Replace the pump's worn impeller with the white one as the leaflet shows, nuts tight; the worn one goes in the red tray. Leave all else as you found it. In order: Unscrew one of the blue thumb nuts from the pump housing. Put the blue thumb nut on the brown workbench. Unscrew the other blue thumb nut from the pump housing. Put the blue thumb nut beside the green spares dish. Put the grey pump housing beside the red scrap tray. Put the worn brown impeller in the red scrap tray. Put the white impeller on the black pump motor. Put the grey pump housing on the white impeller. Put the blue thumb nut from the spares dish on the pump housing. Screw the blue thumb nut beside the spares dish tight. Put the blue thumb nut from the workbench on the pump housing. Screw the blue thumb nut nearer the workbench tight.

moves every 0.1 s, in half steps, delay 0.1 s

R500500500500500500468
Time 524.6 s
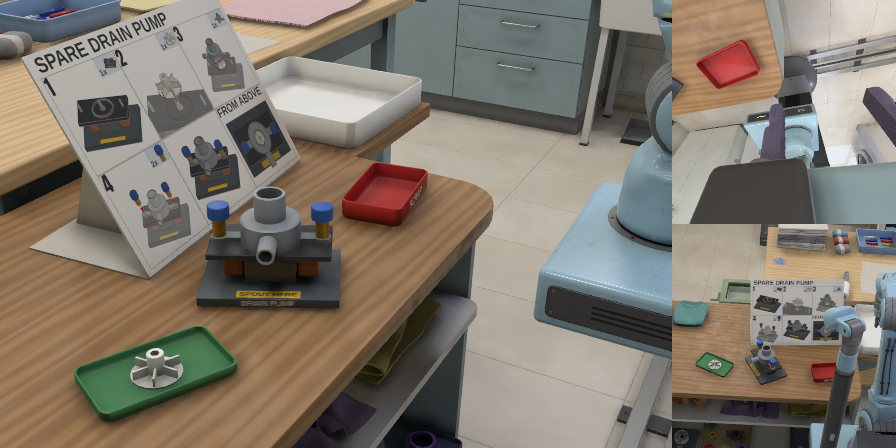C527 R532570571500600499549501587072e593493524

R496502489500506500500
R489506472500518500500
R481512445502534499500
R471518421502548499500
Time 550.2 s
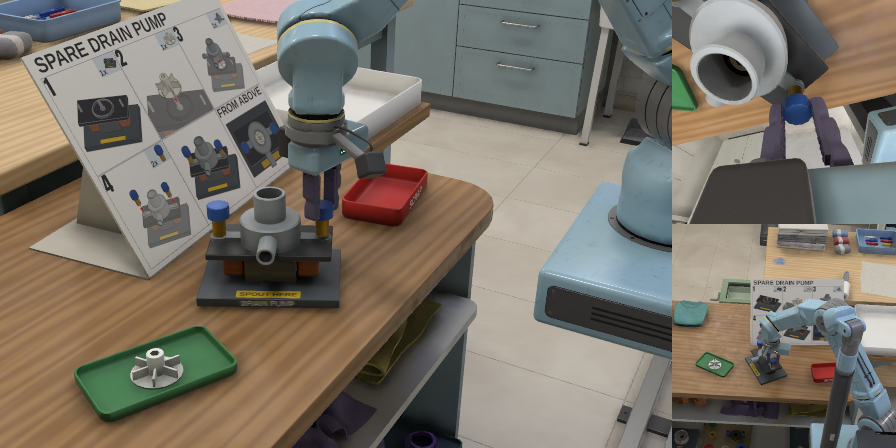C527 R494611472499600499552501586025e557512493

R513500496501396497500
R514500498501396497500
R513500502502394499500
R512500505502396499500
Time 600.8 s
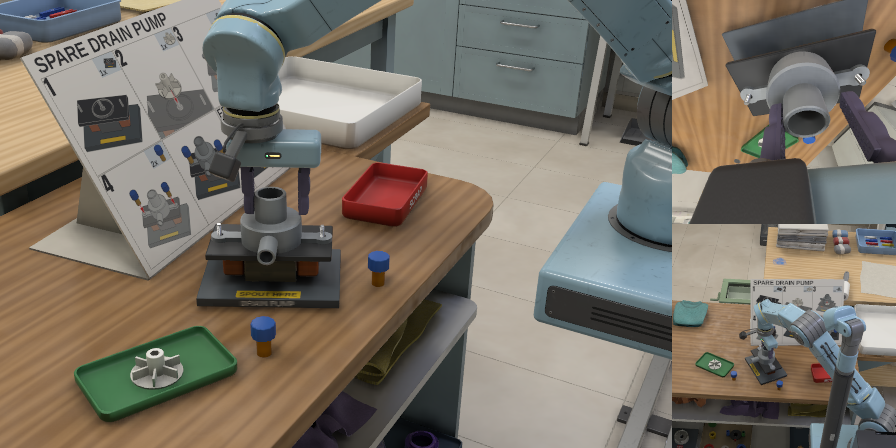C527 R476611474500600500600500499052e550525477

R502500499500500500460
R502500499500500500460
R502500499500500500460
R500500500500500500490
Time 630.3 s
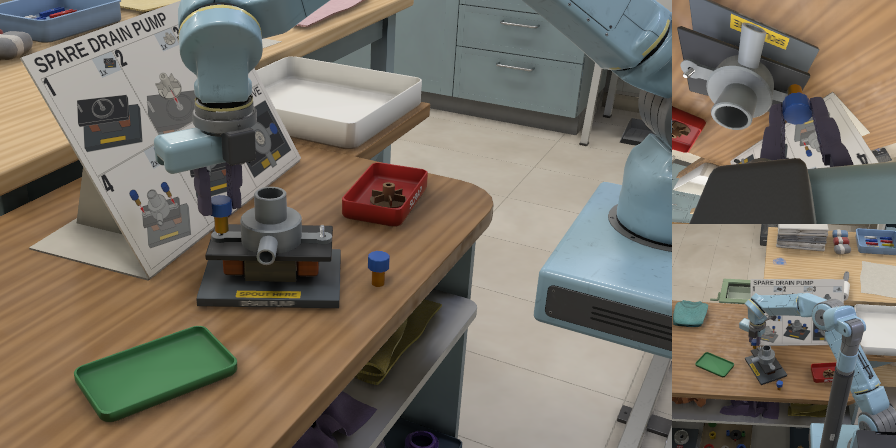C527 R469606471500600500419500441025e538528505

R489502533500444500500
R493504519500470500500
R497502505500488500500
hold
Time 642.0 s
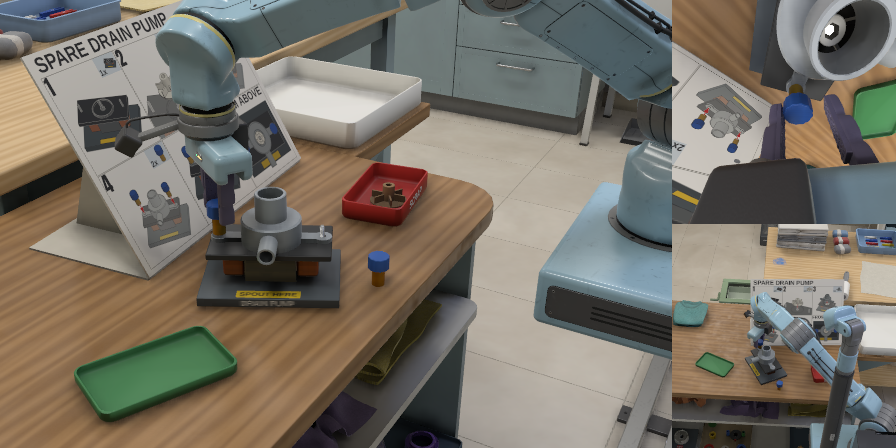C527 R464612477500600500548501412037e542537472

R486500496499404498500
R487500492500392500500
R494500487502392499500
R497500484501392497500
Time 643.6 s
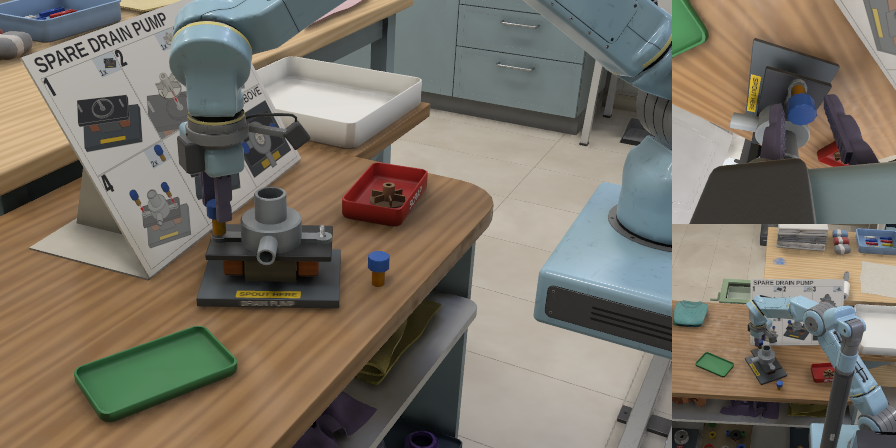C527 R468611472501600500444500583037e538530496

R508500512500392500500
R507500515499392498500
R505500515499392498500
R501500516500394500500
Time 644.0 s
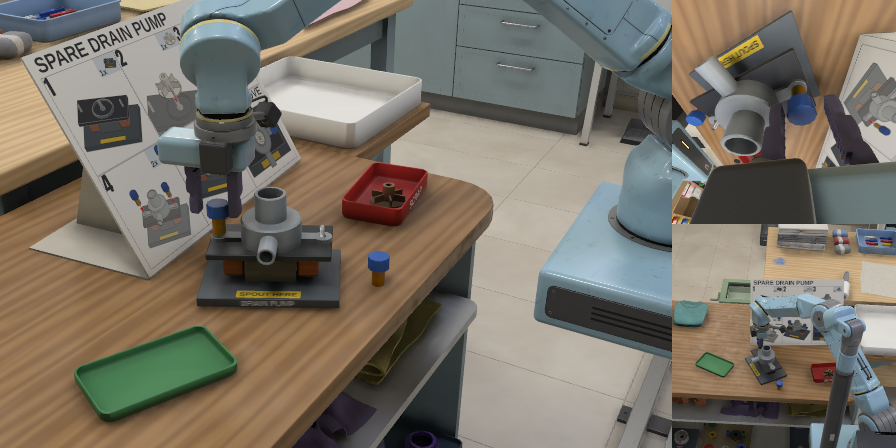C527 R469611475501600500401501515037e538529504

R499500515500396500500
R494500514500396500500
R492500513500402500500
R489500506499422498500
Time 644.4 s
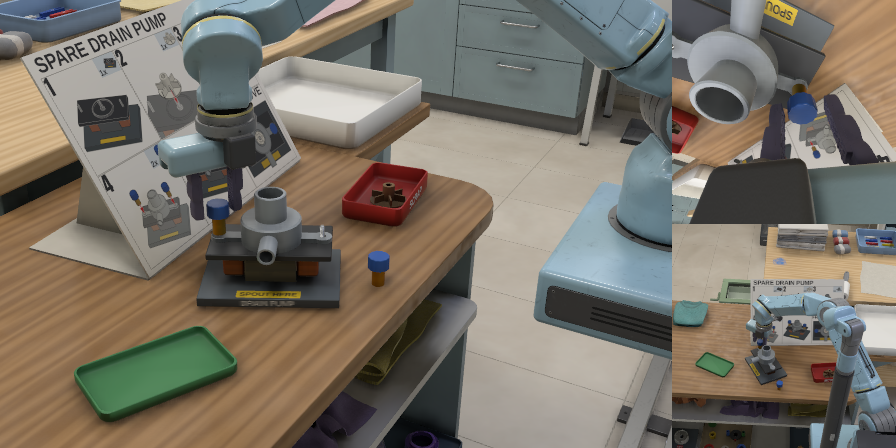C527 R469611478500600500420500440037e536530511

R490500501499444498463
R496500499500470500500
hold
hold
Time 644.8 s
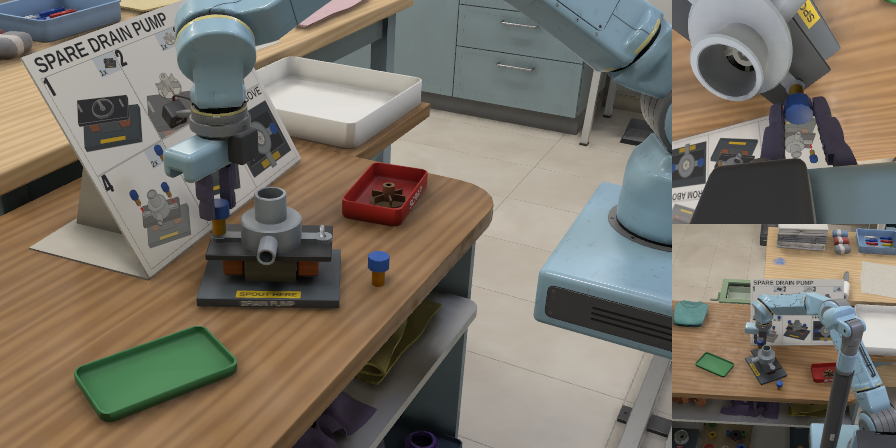C527 R467611478500600500446500416026e535532514

hold
hold
R503500501500512500500
R506500498500550500500
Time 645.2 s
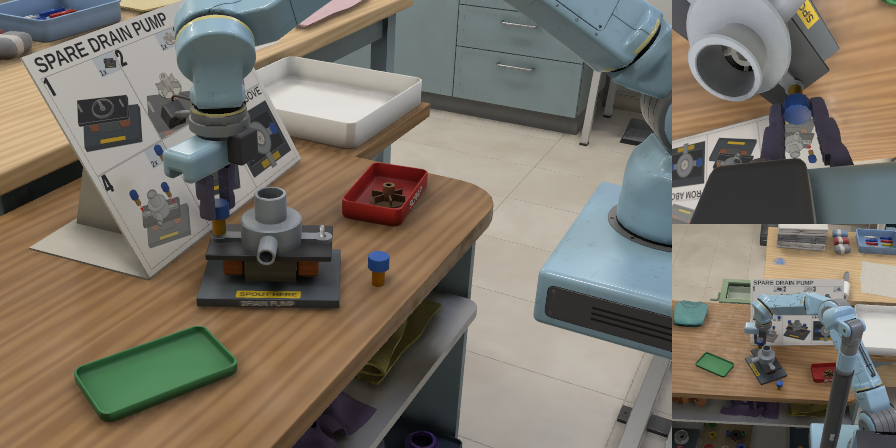C527 R467611478500600500445500416025e535532514

R506500494500588500500
R505502490500604500500
R505502490500606500500
R503502489501606502500
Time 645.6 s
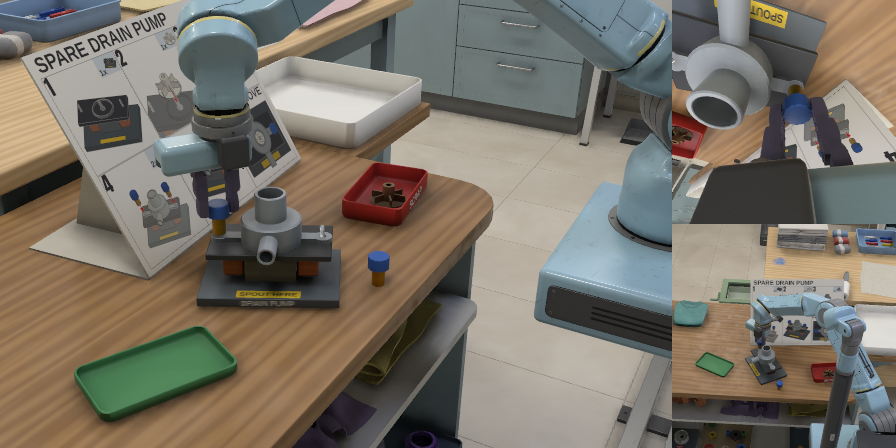C527 R468611477501600500406501465025e536530510

R498502488501606502500
R496502489501606502500
R494502489501606502500
R493502490501604502500
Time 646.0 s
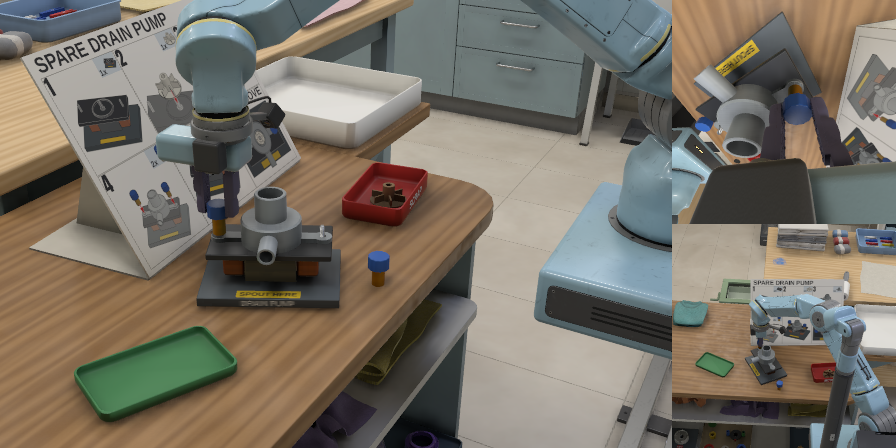C527 R468611474501600500411501545025e537529503

R491502492501604502500
R489502493501604502500
R488502495501602502500
R487502498501606504500
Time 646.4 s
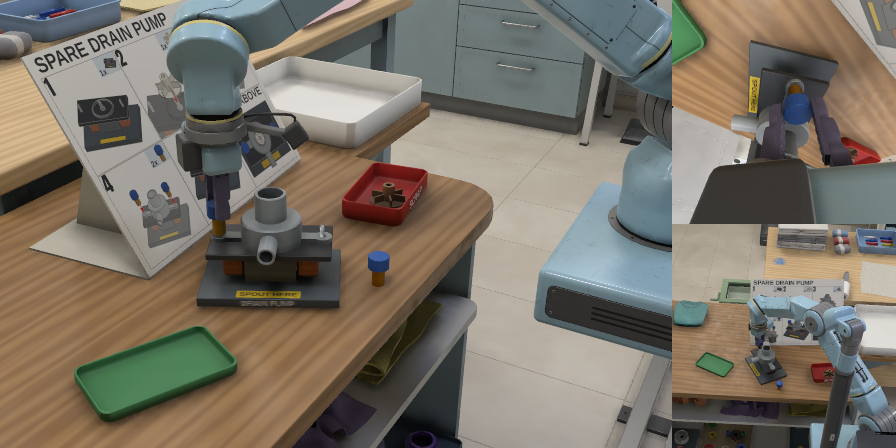C527 R466611472501600499469501595025e538530496

R485502500501606504500
R486502502503604501500
R487502504503604501500
R490502507501602502500
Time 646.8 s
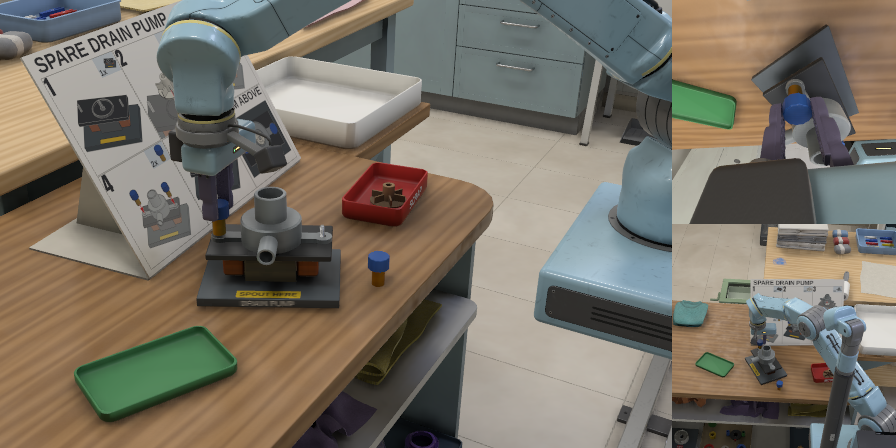C527 R464611472500600499548501588025e538532490

R490502509501602502500
R493502511501606502500
R495502510501606502500
R497502511501602502500
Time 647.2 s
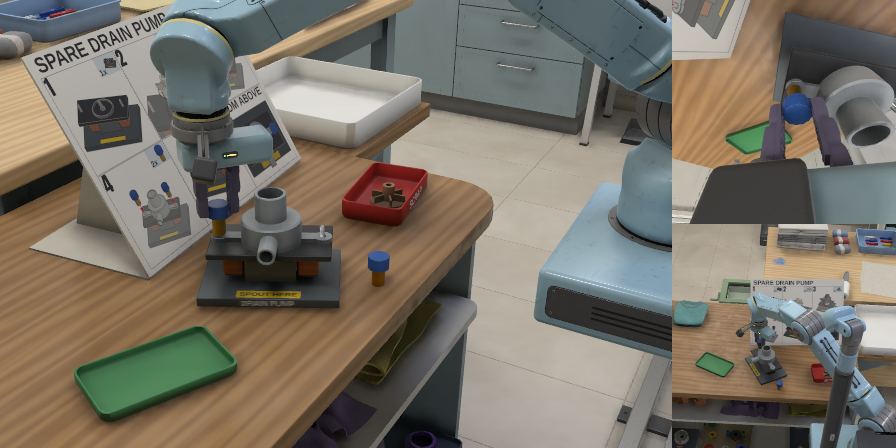C527 R462612474500600499596500527025e539534484

R499500511501602502500
R502500512501606502500e509510463
R504500511501606504500e511510461
R507500508503604503500e511506467
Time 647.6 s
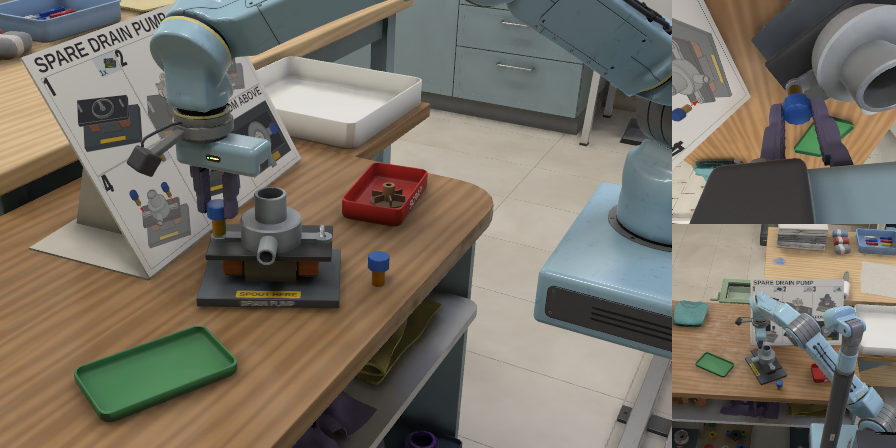C527 R463612476500600499587499450025e540536478

R506500506503594503500e509506470
R503500503503554503500e508504479
R501500502503518501500
R500500500
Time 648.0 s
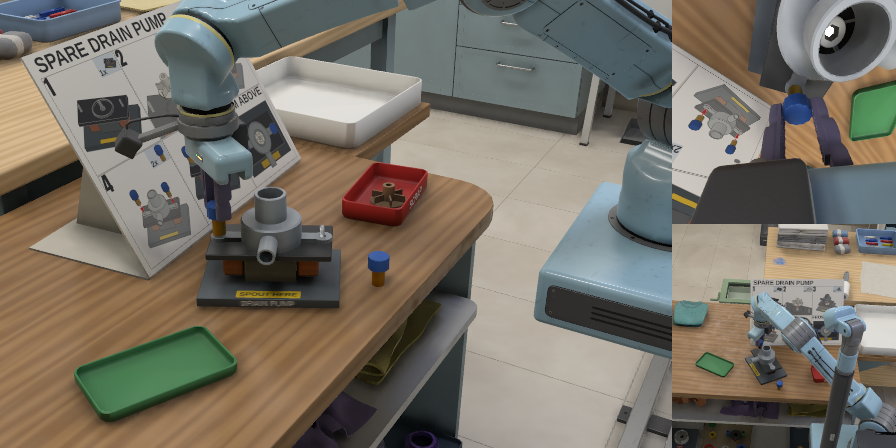C527 R464612477501600499549499413025e541537473

hold
hold
R500500500503500501512
hold
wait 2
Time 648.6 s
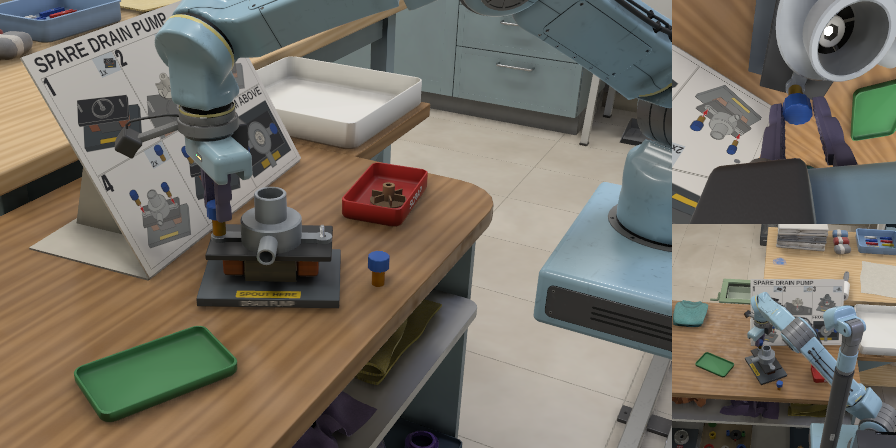C527 R464612477500600500548500412032e541537473

R497500499501488502500
R491500499500448500500
R486500496499410498500
R487500493499394498500
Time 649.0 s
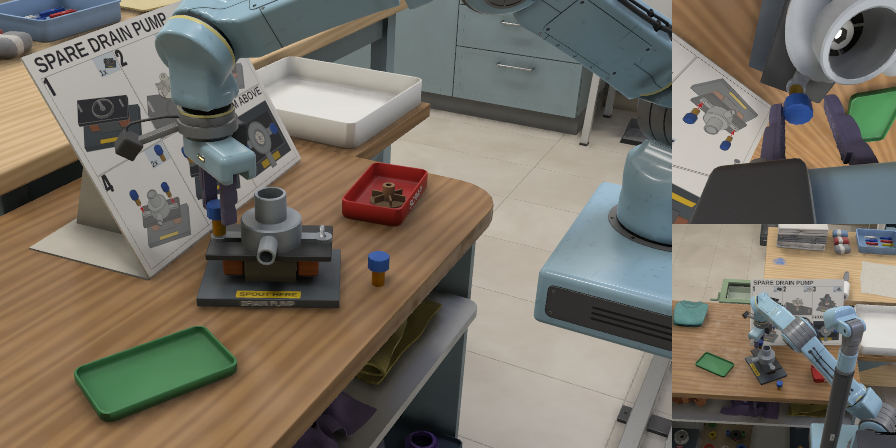C527 R463612477500600500563500422037e541537474

R492500488502392499500
R495500485500390500500
R500500485499390498500
R502500487501390497500
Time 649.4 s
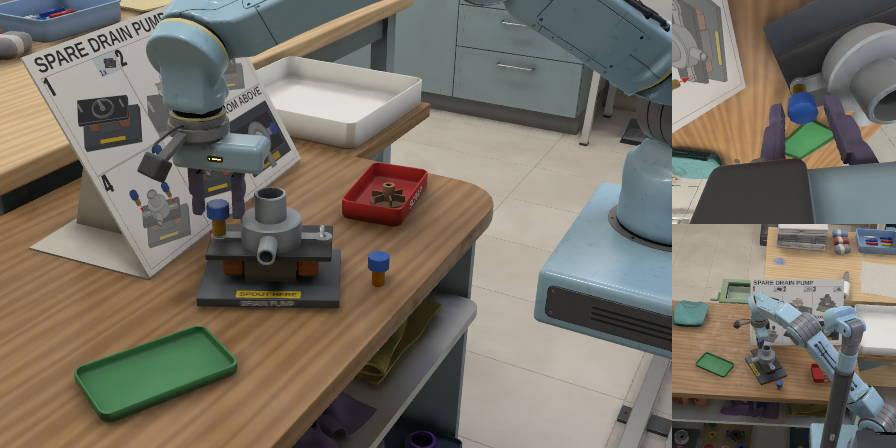C527 R461612475499600500600501493037e539536481

R505500484502390499500
R508500487499392498500
R512500490499394498500
R514500491500390500500
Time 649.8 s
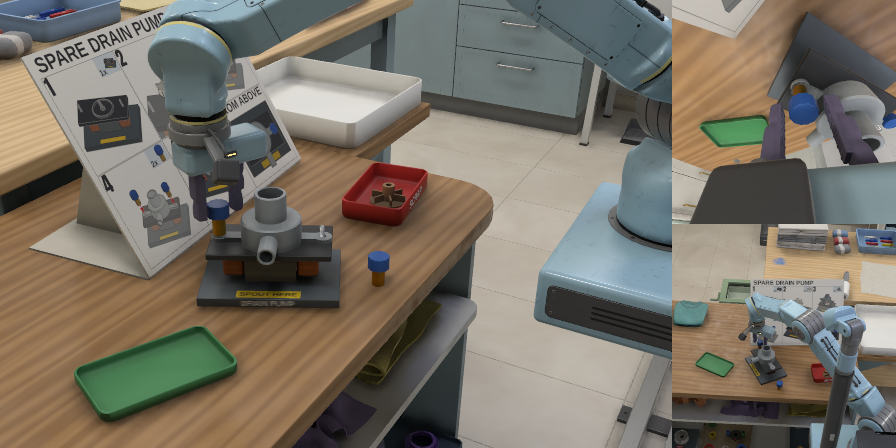C527 R462612472500600500572500569037e538534486

R517500493500392500500
R516500497501392497500
R515500501501392497500
R516500505500390500500
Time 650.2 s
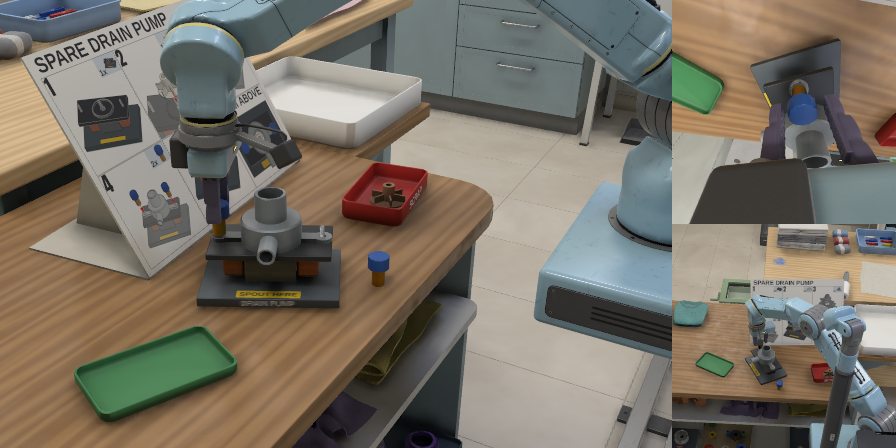C527 R465612471500600499508501600037e538531492

R515500508500390500500
R511500509499392498500
R508500512499392498500
R507500517500392500500
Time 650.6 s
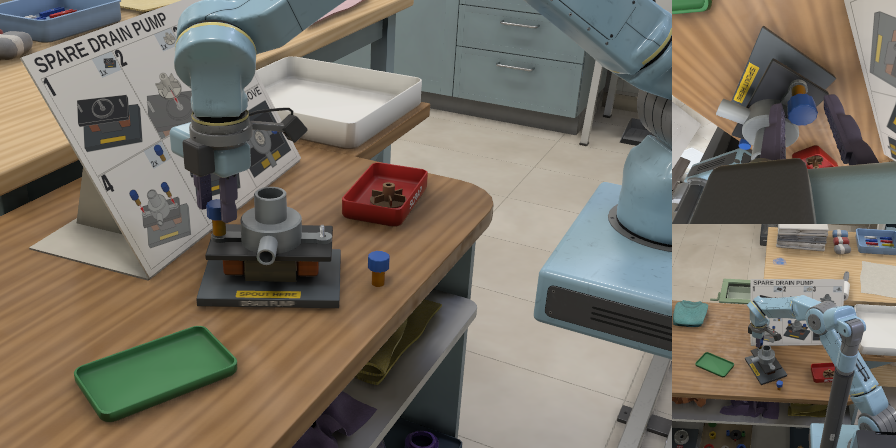C527 R468612472500600500432500573037e538529500

R505500515500392500500
R500500515500394500500
R499500515500394500500
R497500516500398500500
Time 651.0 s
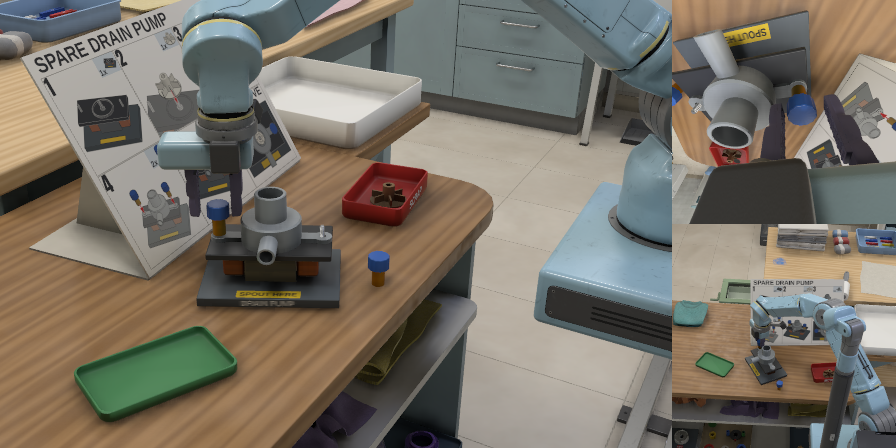C527 R469612476500600500401500488037e537529507

R492500513500398500500
R490500507499416498500
R490500503499438498463
R494500500500466500500
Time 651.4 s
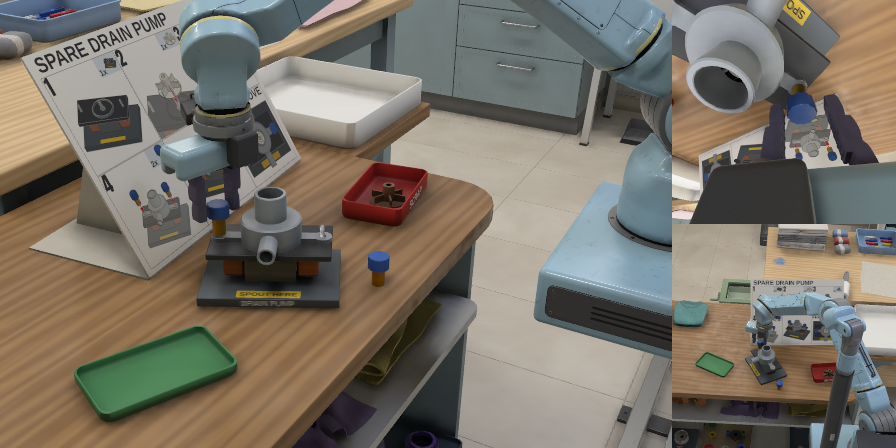C527 R468611479500600500434500425037e535531513

hold
hold
hold
hold
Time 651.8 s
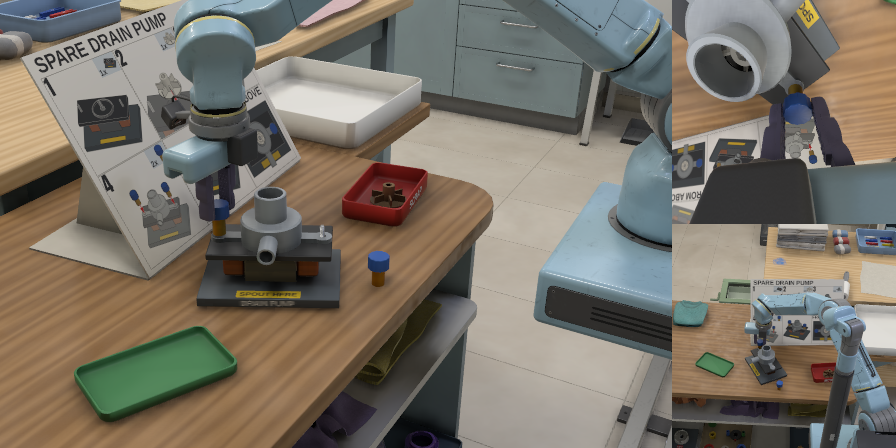C527 R467611478500600500446500416026e534532514

R503500501500506500500
R506500498500538500500
R506500494500578500500
R508500491500600500500
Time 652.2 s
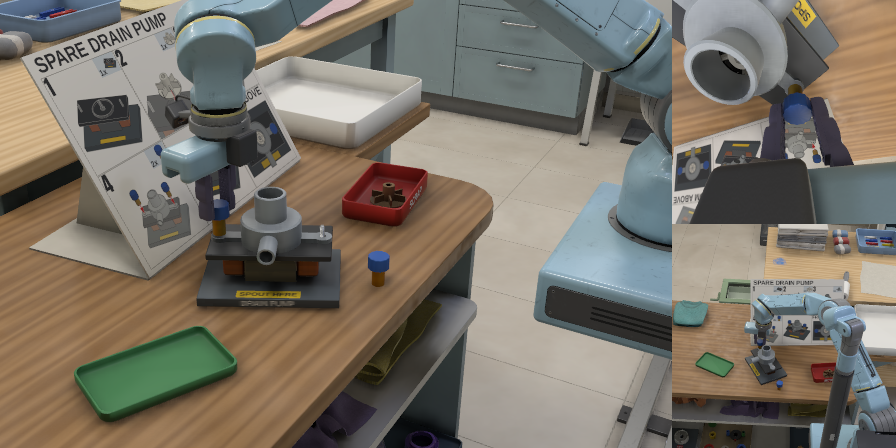C527 R467611478500600500441500419025e535532513

R505500490500604500500
R503500489500602500500
R500500487500606500500
R498500488501606502500
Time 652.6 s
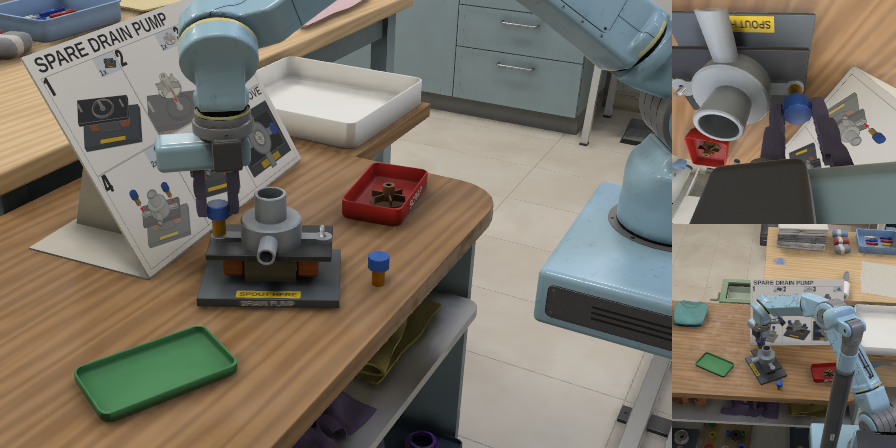C527 R468611476501600500401501489025e536530507

R496500487501606502500
R493500490501602502500
R491502490501604502500
R489500491501606502500
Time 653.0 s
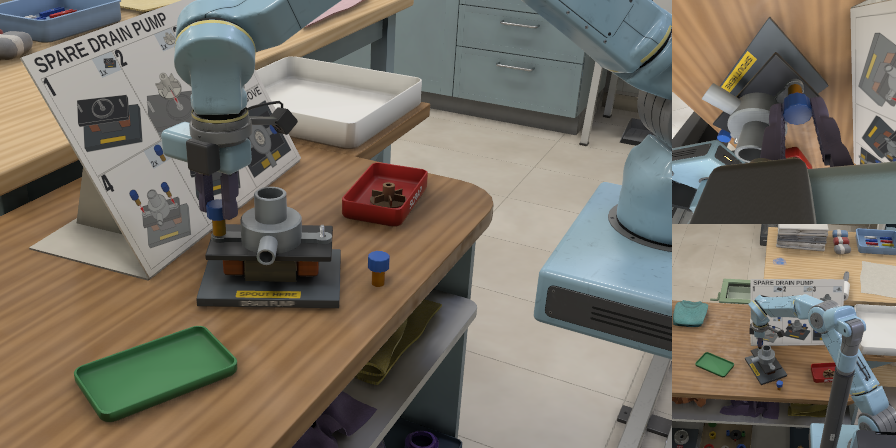C527 R468612473501600499423501564025e538529500

R487500493501604502500
R486500496501604502500
R485502499501604502500
R486502502501604504500
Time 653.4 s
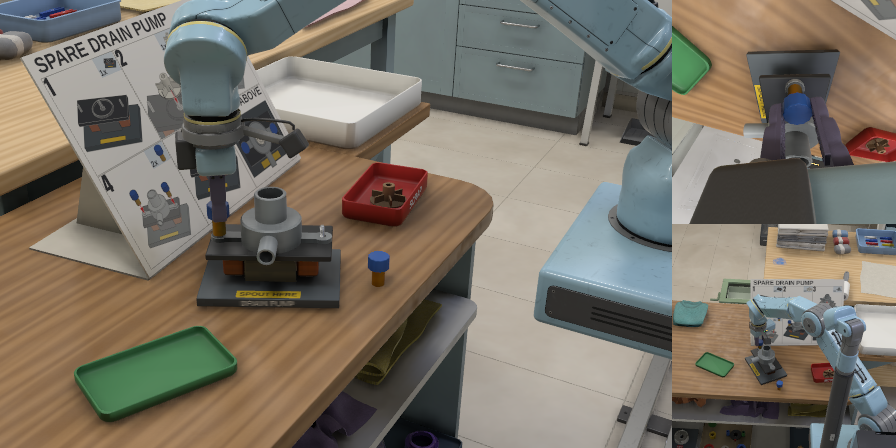C527 R466612472501600499493501600025e538531494

R487502504503604503500
R487502506503604501500
R488500508501604502500
R491500511501602502500
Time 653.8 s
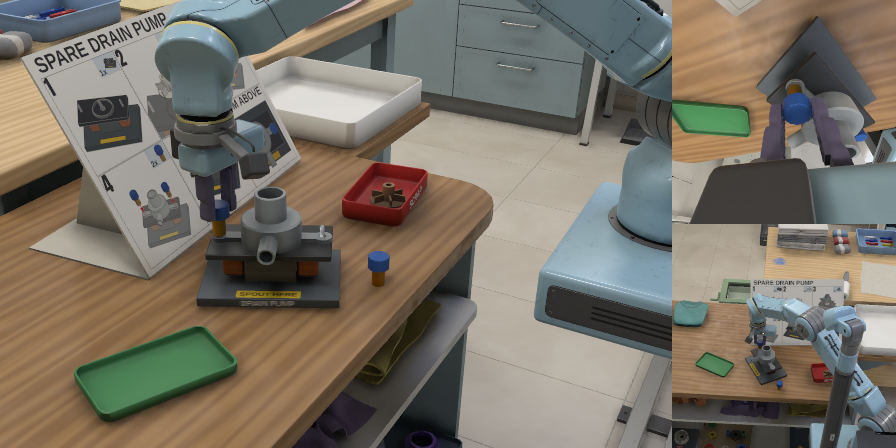C527 R463612472500600499567501574025e538533488

R493500513501604502500
R495500512501604502500
R498500513503604501500
R502500512503604501500e509510463
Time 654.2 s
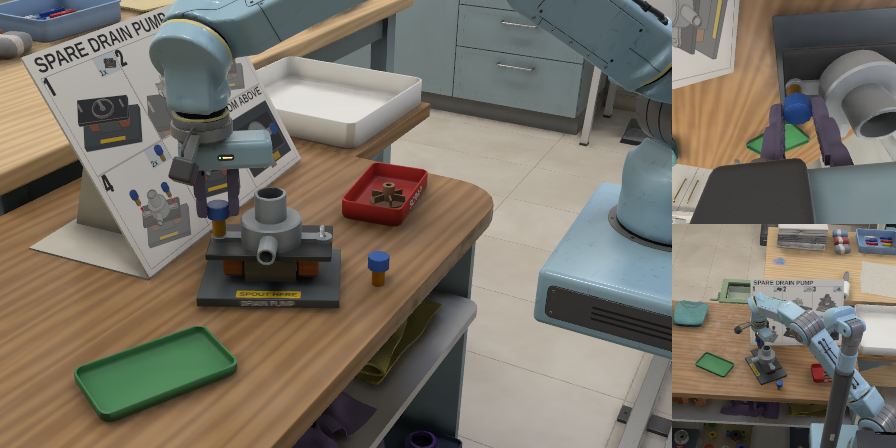C527 R462612474500600499600500504025e539534482

R504500511501604504500
R506500511501604504500
R507500508503600503500
R506500505503568503500
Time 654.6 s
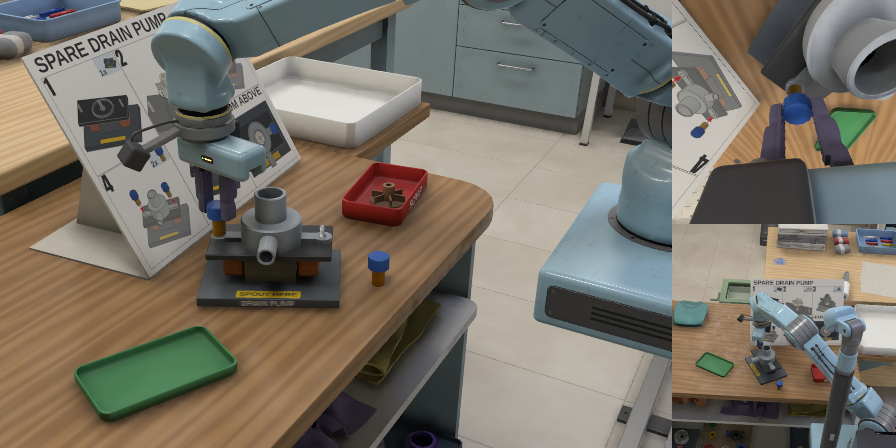C527 R463612477501600499573499431025e540537475

R503500501503526501500
hold
hold
R500500500503500501512
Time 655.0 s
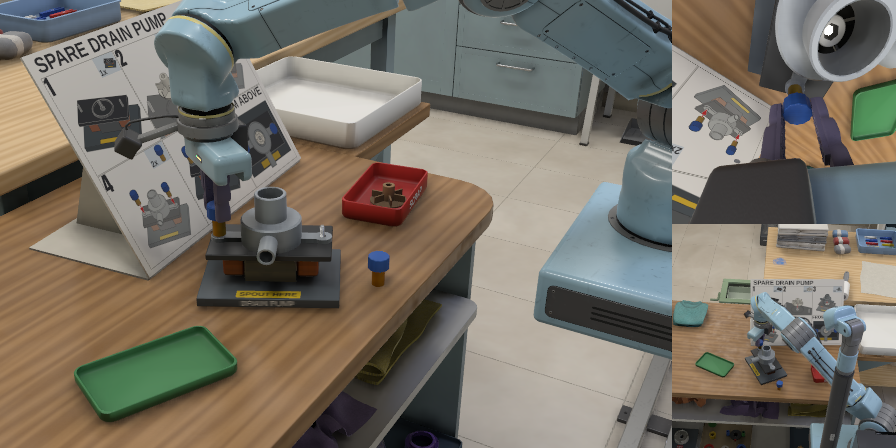C527 R464612477501600499548499412025e541537473

hold
hold
hold
R497500499500482500500
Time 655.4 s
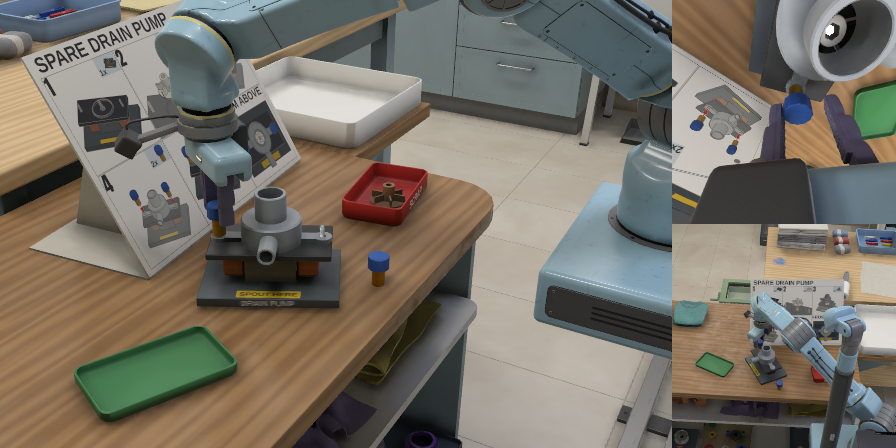C527 R464612477500600500548500412037e541537473

R491500499500440500500
R486500496500404500500
R487500493500392500500
R492500488501392497500
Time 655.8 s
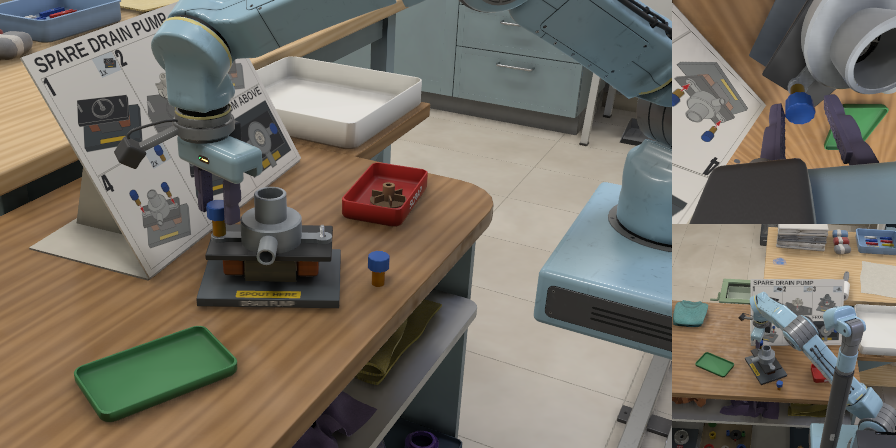C527 R462612477499600500580501440037e540537476

R497500484501392497500
R499500484499390498500
R504500486499392498500
R506500486500392500500
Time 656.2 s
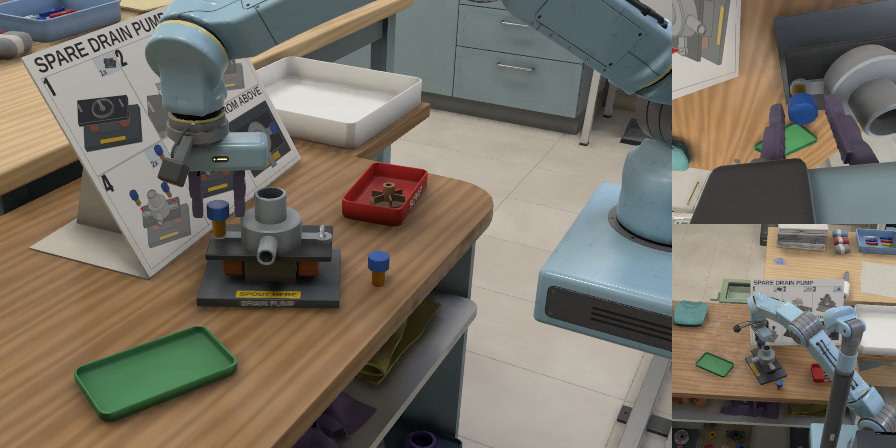C527 R461612474500600500600500507037e538535482

R510500486500390500500
R512500490501390497500
R512500492501394497500
R515500493500392500500
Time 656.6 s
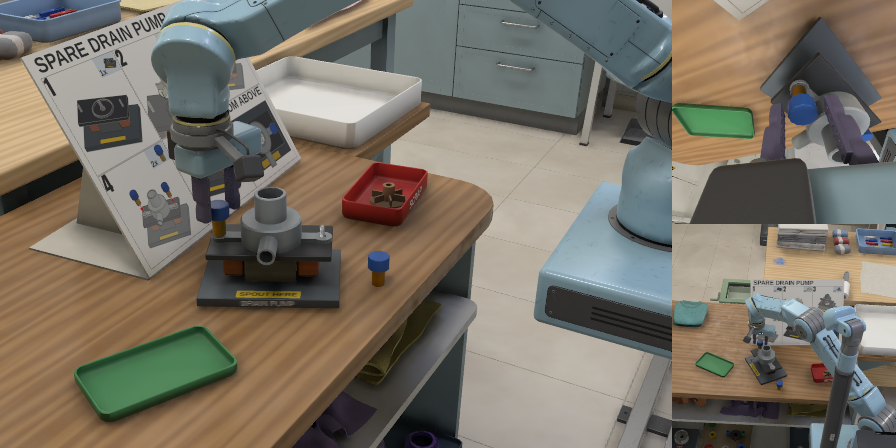C527 R463612472500600500553500585037e538533488

R516500499500392500500
R516500503500392500500
R516500505499392498500
R515498508501392497500
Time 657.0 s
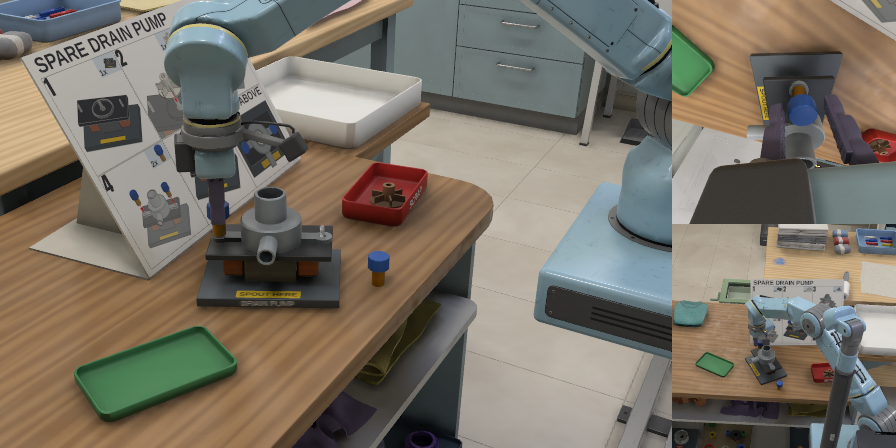C527 R466612471500600499473501596037e538530494

R512500511502392499500
R508500512500392500500
R507500515500392500500
R505500515499392498500
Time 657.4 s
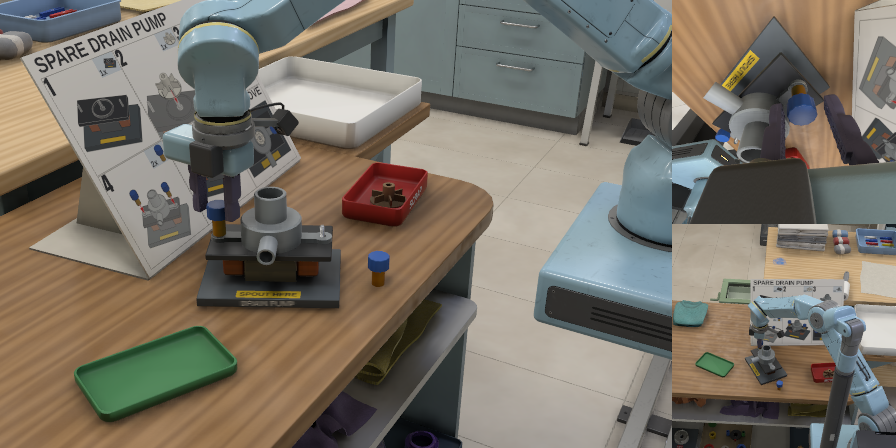C527 R469612473500600500415500553037e538529502

R501500516499394498500
R497500516500396500500
R494500514500396500500
R493500513500402500500
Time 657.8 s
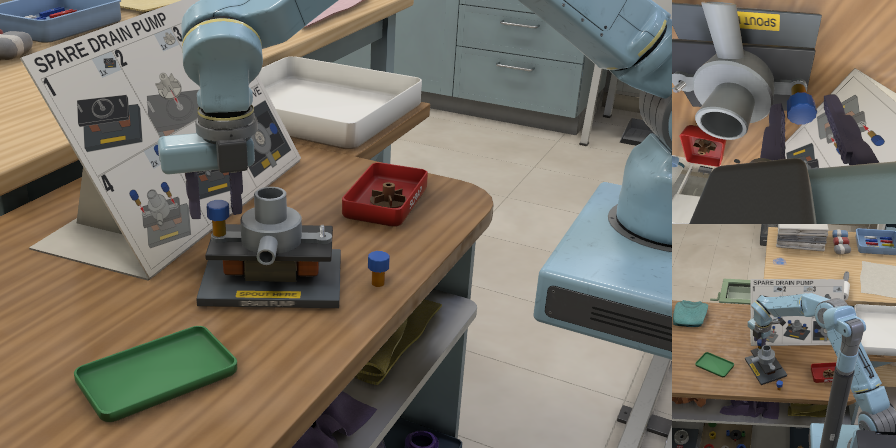C527 R469612477500600500406500465037e537529510

R490500507499420498500
R490500501500446500463
R493502498500472500500
hold
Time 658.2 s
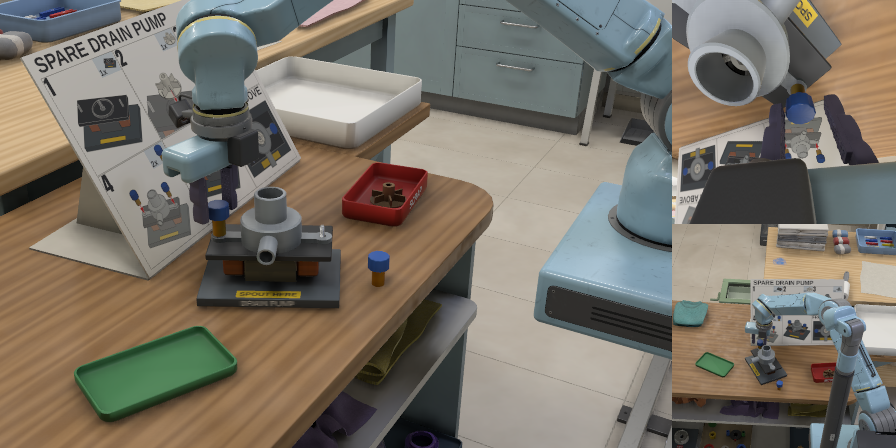C527 R467611479500600500439501420037e535532514

hold
hold
hold
R503500501500510500500
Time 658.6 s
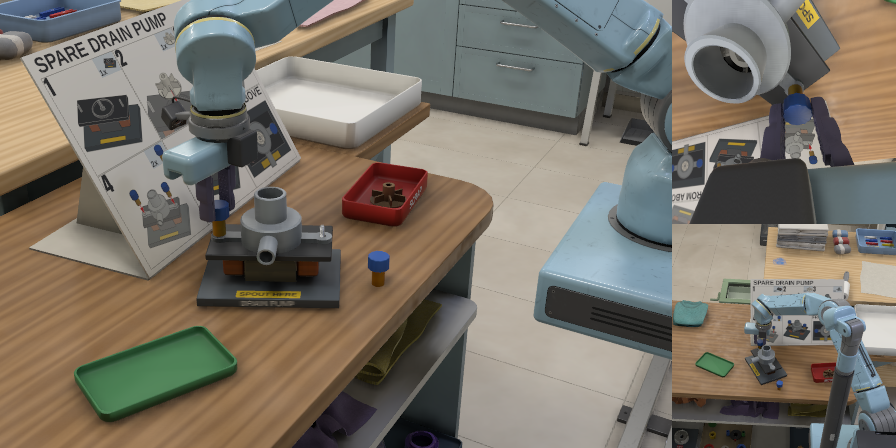C527 R467612478500600500446500416025e534532514

R505500496500548500500
R506500494500584500500
R505500490500598500500
R505500490500604500500
